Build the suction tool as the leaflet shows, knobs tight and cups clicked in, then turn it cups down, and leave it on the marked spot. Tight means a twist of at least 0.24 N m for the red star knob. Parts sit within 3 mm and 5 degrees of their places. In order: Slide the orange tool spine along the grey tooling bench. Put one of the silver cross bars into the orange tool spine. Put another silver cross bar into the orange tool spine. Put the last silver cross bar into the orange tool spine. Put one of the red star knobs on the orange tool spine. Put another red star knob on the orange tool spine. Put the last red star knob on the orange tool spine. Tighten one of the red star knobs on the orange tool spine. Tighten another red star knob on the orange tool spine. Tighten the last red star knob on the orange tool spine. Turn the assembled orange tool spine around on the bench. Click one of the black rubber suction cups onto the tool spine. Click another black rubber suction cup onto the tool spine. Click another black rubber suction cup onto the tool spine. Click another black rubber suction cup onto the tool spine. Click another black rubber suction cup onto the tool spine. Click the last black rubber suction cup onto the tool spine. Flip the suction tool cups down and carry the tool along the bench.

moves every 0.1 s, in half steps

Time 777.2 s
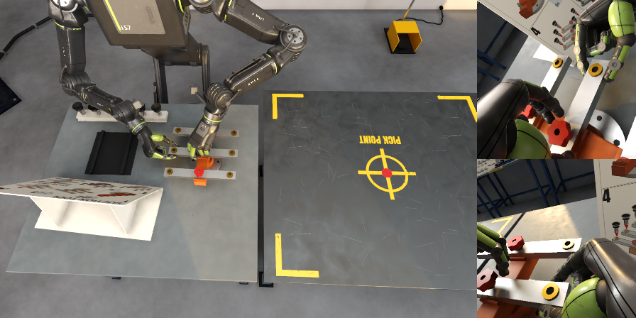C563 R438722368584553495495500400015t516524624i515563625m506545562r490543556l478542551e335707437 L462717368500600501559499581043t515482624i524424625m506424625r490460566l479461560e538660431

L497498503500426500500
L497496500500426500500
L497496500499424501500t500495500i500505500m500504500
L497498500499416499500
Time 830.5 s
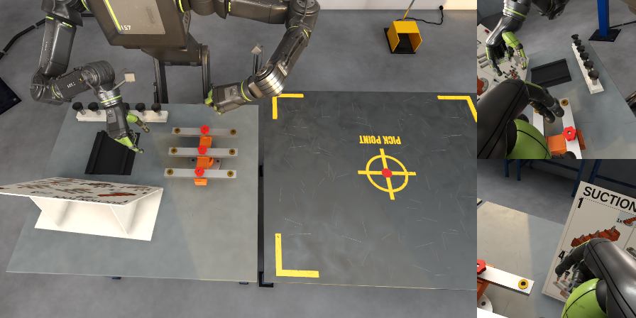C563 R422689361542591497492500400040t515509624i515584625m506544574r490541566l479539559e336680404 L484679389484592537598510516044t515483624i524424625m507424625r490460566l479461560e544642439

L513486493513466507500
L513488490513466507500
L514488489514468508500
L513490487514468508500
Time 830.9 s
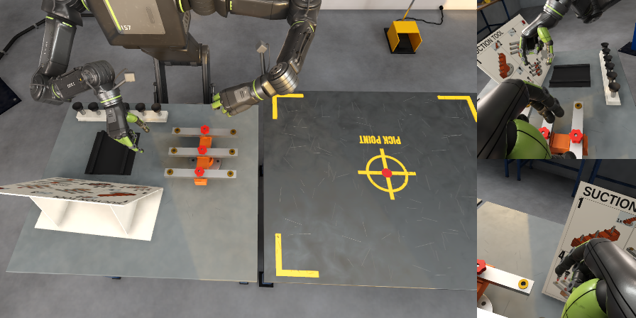C563 R422689361542591497492500400040t515509624i515584625m506544574r490541566l479539559e336680404 L486677386469586540590513541044t515483624i524424625m507424625r490460566l479461560e546641444

L511490486514468508500
L510490484516468510500
L510492484514468511500
L511492483513466510500
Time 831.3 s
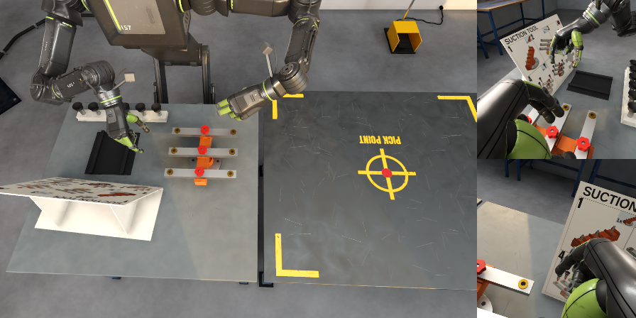C563 R422689361542591497492500400040t515509624i515584625m506544574r490541566l479539559e336680404 L488675382453579540576513564044t515483624i524424625m507424625r490460566l479461560e547640448

L511492483513466510500
L511492483514468511500
L510492484514468511500
L510490484514468511500
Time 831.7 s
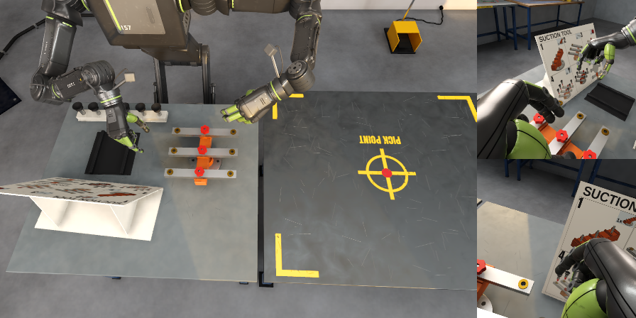C563 R422689361542591497492500400040t515509624i515584625m506544574r490541566l479539559e336680404 L490673378438570535557510582044t515483624i524424625m507424625r490460566l479461560e547639453

L510490484516468510500
L510492484516468510500
L510492484513466510500
L508492486513466510500
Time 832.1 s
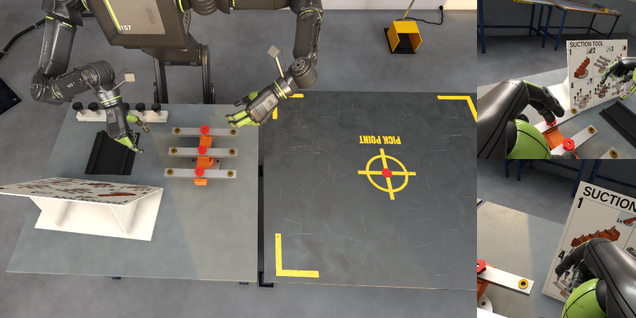C563 R422689361542591497492500400040t515509624i515584625m506544574r490541566l479539559e336680404 L492672374426562526537504593044t515483624i524424625m507424625r490460566l479461560e548637457

L508490486514468511500
L506494491510480507500
hold
L497498500500498500500
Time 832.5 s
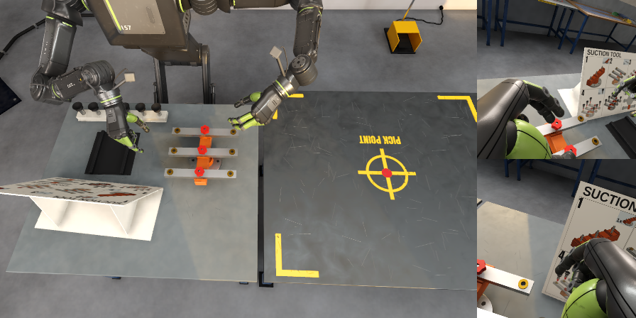C563 R422689361542591497492500400040t515509624i515584625m506544574r490541566l479539559e336680404 L493671371420557518521499598044t515483624i524424625m507424625r490460566l479461560e548636460

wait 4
L497496503
L496496504
hold
hold
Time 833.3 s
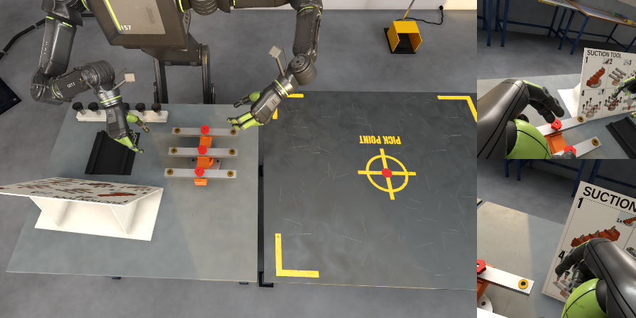C563 R422689361542591497492500400040t515509624i515584625m506544574r490541566l479539559e336680404 L493671371420557518521499598044t515483624i524424625m507424625r490460566l479461560e548636460

hold
B496505500
B488514500
B478525500
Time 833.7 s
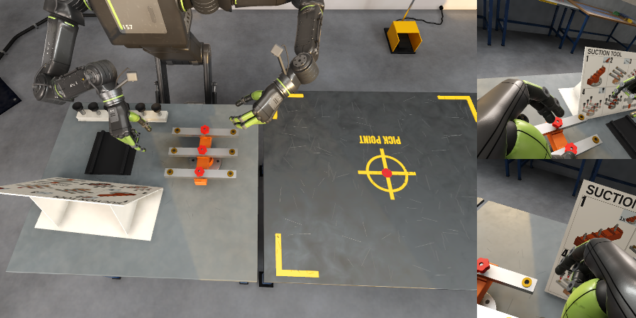C563 R425689363543590498492501400040t515509624i515584625m506544574r490541566l479539559e339680407 L496671373420557519522498598044t515483624i524424625m507424625r490460566l479461560e551636462

B470534500
B465541500
R504498504499500501500 B462543501
B463542501
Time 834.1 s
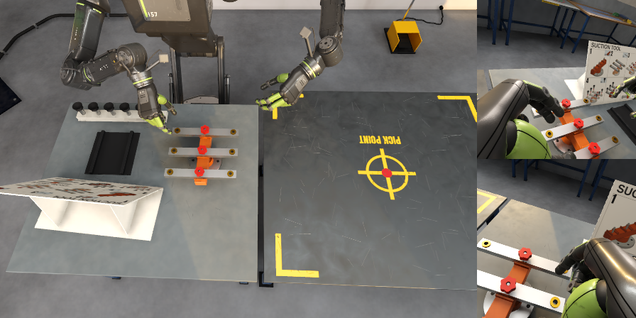C563 R445689379542591497493500400040t515509624i515584625m506544574r490541566l479539559e356680420 L516671390420557518521499598044t515483624i524424625m507424625r490460566l479461560e568636477

B468538500
B475530500
L492498497 B483519500
B492508500
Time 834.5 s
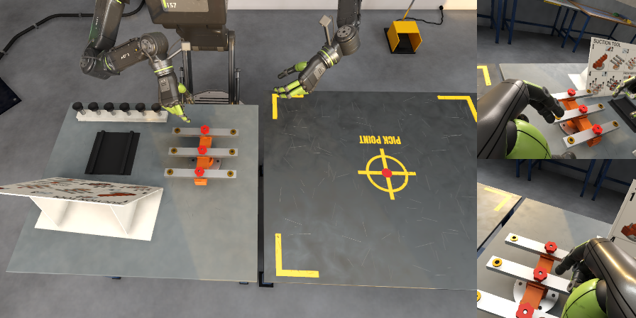C563 R457688389542591496493500400040t515509624i515584625m506544574r490541566l479539559e369680431 L528671399420557518521499598044t515483624i524424625m507424625r490460566l479461560e582636487

hold
hold
hold
hold
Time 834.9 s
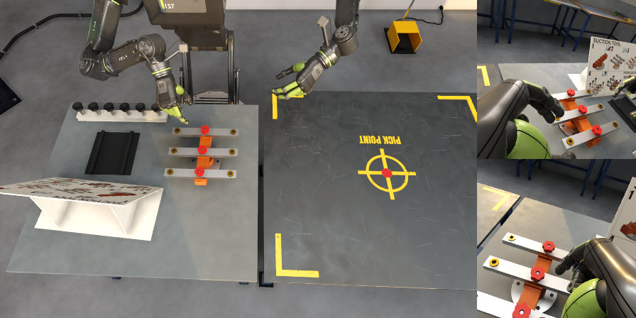C563 R455689387542591497492500400040t515509624i515584625m506544574r490541566l479539559e370680432 L527671398420557518521499598044t515483624i524424625m507424625r490460566l479461560e582636487

hold
hold
hold
hold
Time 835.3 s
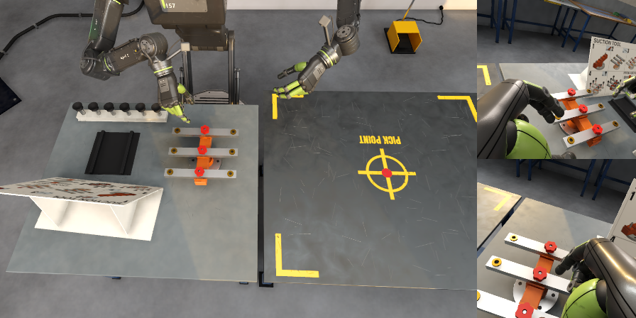C563 R456689388542591497493500400040t515509624i515584625m506544574r490541566l479539559e370680432 L527671399420557518521499598044t515483624i524424625m507424625r490460566l479461560e582636488

hold
hold
Rt500498501i501503501m500499504
Rt500492501i503510501m499502520
Rt500485500i505515500m498522541
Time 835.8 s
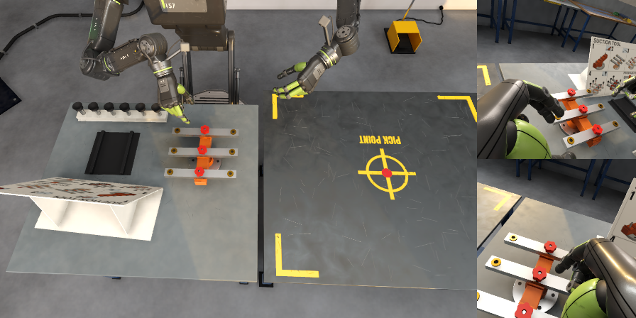C563 R456689388542591497493500400044t515506625i516588626m506543581r490541566l479539559e370680432 L527671399420557518521499598044t515483624i524424625m507424625r490460566l479461560e582636487

Rt501482499i506515499m499548546
Rt501486498i506511498m501551529
Ri504506498m502537509
Ri502503499m501522500
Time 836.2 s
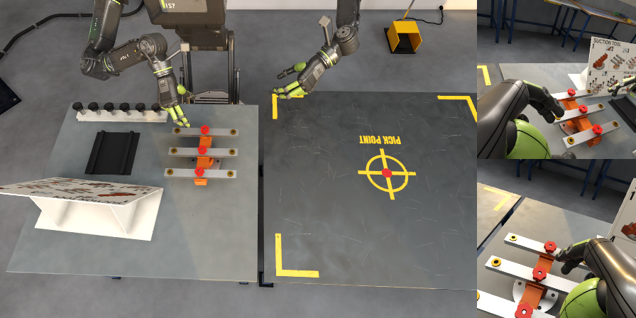C563 R456689388542591497493500400096t515488623i523604625m506595626r490541566l479539559e370680432 L527671399420557518521499598044t515483624i524424625m507424625r490460566l479461560e582636487

hold
Rm500506500
R500500503t500504501i500494501m500495500
R508514503500498511500t500505501i500493501m500495500
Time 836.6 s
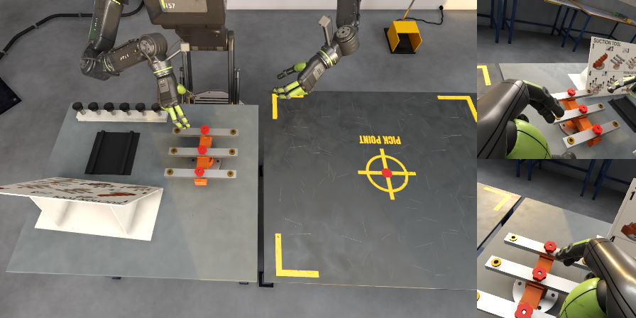C563 R456689388542591497493500400096t515488623i524604625m506605625r490541566l479539559e370680432 L527671399420557518521499598044t515483624i524424625m507424625r490460566l479461560e582636487

R517532503500498523500t500509501i500490501m500492500
R523540503502498527500i500494500m500490500
R524542504503498528500t499510500i500491500
R524542504502498530500t499512500i500489500m500488500
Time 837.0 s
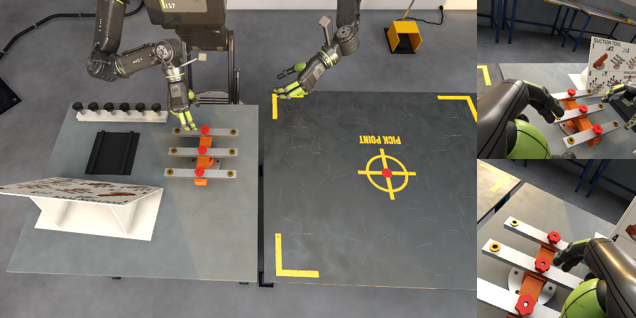C563 R460698388524597499494500400080t515498624i524593625m506593625r490541566l479539559e379679428 L528671399420557518521499598044t515483624i524424625m507424625r490460566l479461560e582636487

R523542503500496528500t500503500i500498500m500499500
R523542503500496528500t501515500i500493500m500492499r500500498l500500499
R521540504502498527500t500509500i500491500m500492500r500499500l500500501
R516526504500498517500t500511500i500488500m500488500
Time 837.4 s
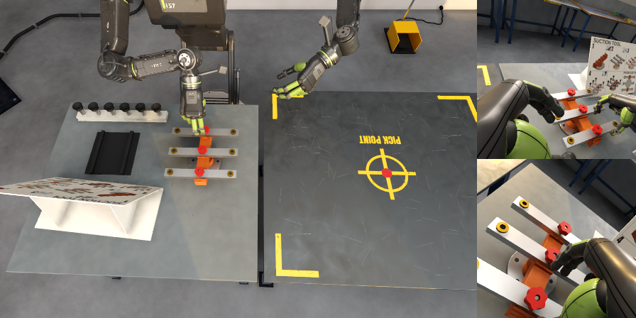C563 R465708389503600500497500400056t515513625i524583625m506584625r490540565l479539559e390678426 L527671399420557518521499598044t515483624i524424625m507424625r490460566l479461560e582636487

Rt500509499i500495500m500494500r500500499l501500500
R499498501500500500500t500501500i500497500r500501500
R496496501t500507499i500494499m500495499r500500499l500500499
R497500503t500499500i500499500m500498500r500500501
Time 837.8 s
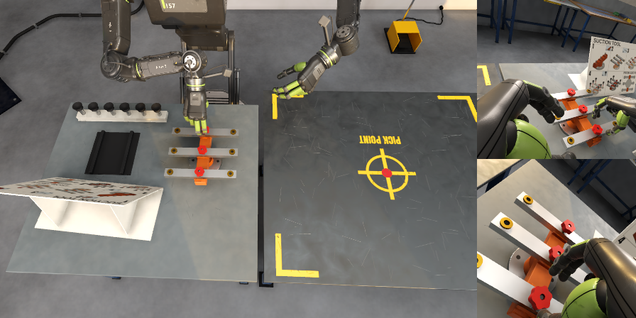C563 R466709389500600500497500400043t515518624i524576625m506577625r490540565l479539559e391677426 L527671399420557518521499598044t515483624i524424625m507424625r490460566l479461560e582636487

R497514503500496500500
R499532501500494500500l500500501e490506504
R499536501500496500500
R497530503
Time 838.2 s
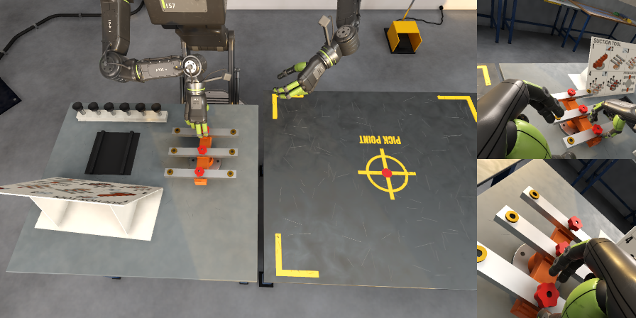C563 R466715389500600500500500400043t515518624i524576625m506576625r490540566l478539560e390679427 L527671399420557518521499598044t515483624i524424625m507424625r490460566l479461560e582636487

R497518503
hold
hold
Rt500504500i500495500m500496500
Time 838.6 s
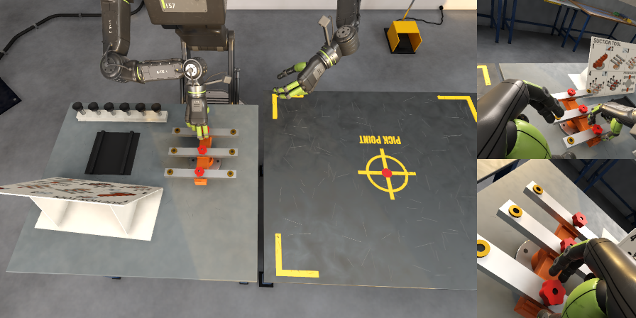C563 R466717389500600500500500400043t515518624i524576625m506576625r490540566l478539560e389680428 L527671399420557518521499598044t515483624i524424625m507424625r490460566l479461560e582636487

Rt500505500
Ri500495500m500496500
Rt500504500i500495500m500496500
Rt500503500i500495500m500496500
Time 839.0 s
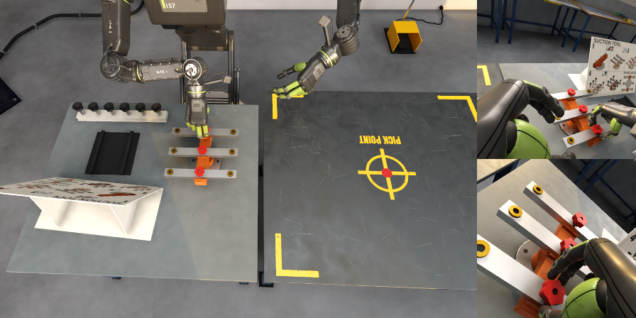C563 R466717389500600500500500400032t515523624i524569626m506570625r490540566l478539560e389680428 L527671399420557518521499598044t515483624i524424625m507424625r490460566l479461560e582636487

Rt500503500i500495500m500496500
Rt500503500i500499500m500496500
Rt500499500i500498499m501500500
Rt500510498i499493498m500496498r500500499l501500499
Rt501521494i498488497m500491496r500500497l501500497
Rt503530489i498483495m499486494
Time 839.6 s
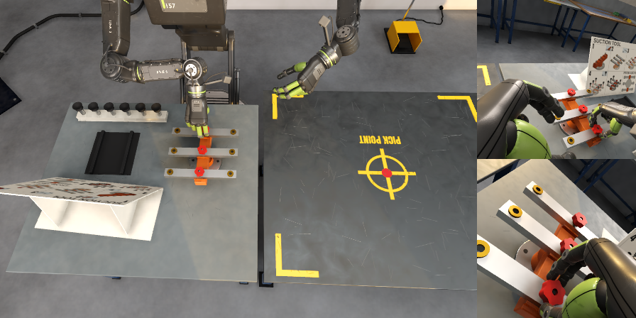C563 R466717389500600500500500400026t515526624i524567625m506567624r490540564l479539558e389680428 L527671399420557518521499598044t515483624i524424625m507424625r490460566l479461560e582636487

Rr500500497l501500497
Ri498483495m499486495r500500497l501501497
Rt502528490m500486495
Rr500500497l500500498
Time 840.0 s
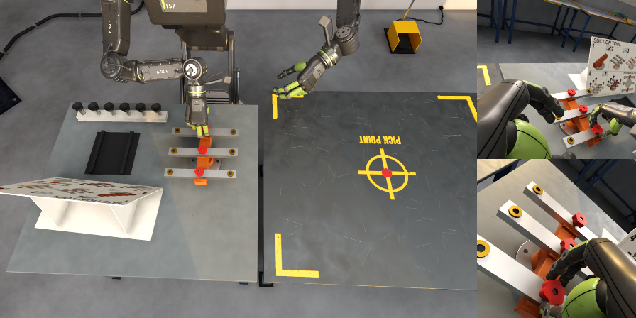C563 R466717389500600500500500400025t516527624i524566625m506567625r490540561l479540555e389680428 L527671399420557518521499598044t515483624i524424625m507424625r490460566l479461560e582636488

Rr500500497l500500498
hold
Rr500501497l500501498
hold
hold
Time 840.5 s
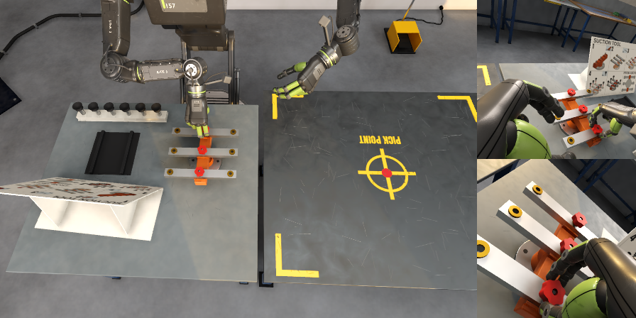C563 R466717389500600500500500400025t516527624i524566626m506567625r490541557l479540552e389680428 L527671399420557518521499598044t515483624i524424625m507424625r490460566l479461560e582636487

R499498510r500501499l500501499
R499498521
R499498535500498500500
R500498551t501526490i497481494m499484494r499501499
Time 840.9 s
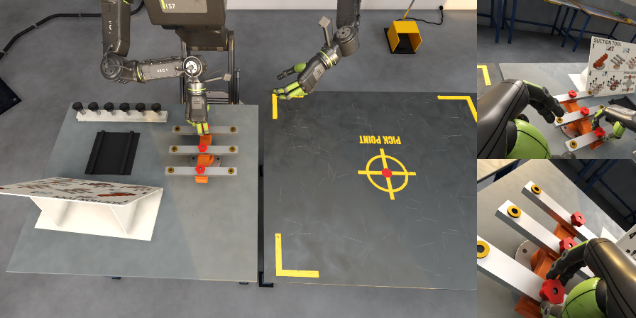C563 R465717393500600499500499400025t516528624i524567626m506568625r490542557l478541551e389681428 L527671398420557518521499598044t515483624i524424625m507424625r490460566l479461560e582636488

R502498561
R502498566
R503500568e507512507
R503500568
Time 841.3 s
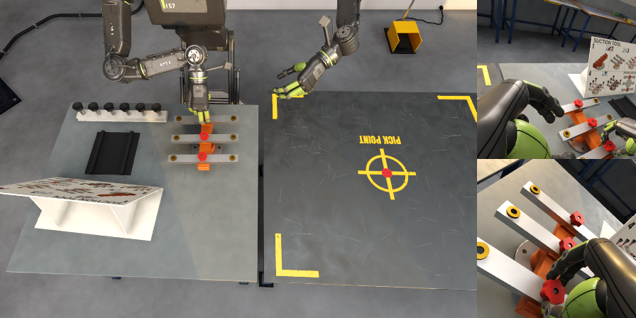C563 R466717405500600499500499400025t515528624i524567626m505568625r490542556l478541551e389684430 L527671399420557518521499598044t515483624i524424625m507424625r490460566l479461560e582636488

R497500562503496500500
R490500552503490500500
R476500535501478501500
R465500519501468501500
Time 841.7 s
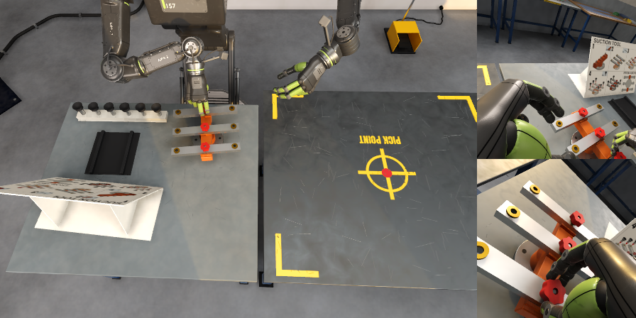C563 R464717414500600499509499400025t515528624i524567626m505568625r490542556l478541551e386686432 L528671399420557518521499598044t515483624i524424625m507424625r490460566l479461560e582636488

R456500507503464500500
R453500502503464500500
R453500496501464501500e422472505
R455500492501464501500e424466506
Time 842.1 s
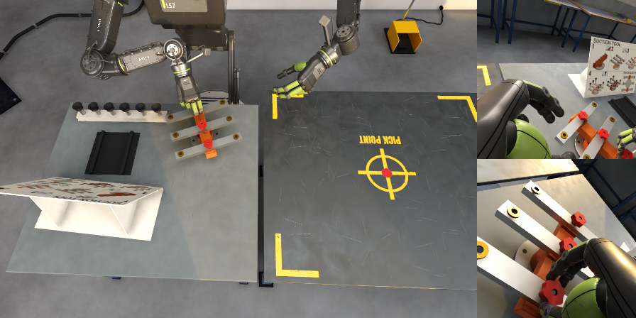C563 R455717414500600500539500408025t516527624i524566626m505566625r490542556l478541551e370682433 L527671399420557518521499598044t515483624i524424625m507424625r490460566l479461560e582636487

R455500489500464500500t502529489i498484494m500487494r500501500e427468512
R456498485500464500500
R457498483501464501500
R457498480501464501500
